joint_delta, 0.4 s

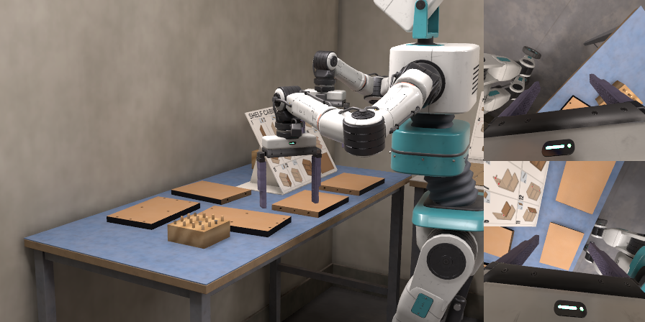R joints 67 39 -57 116 80 -113 -20, 400 -171 189, 1 0 -100, -100 0 -1, 128. L joints 27 74 -27 126 80 -99 -8, 335 349 131, -2 -1 -100, 78 63 -2, 128. Torso joints 378. Base. Camera -227 2012 605, 38 -90 -21, -92 -38 0

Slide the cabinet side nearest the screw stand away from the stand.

L509459474503458492458500
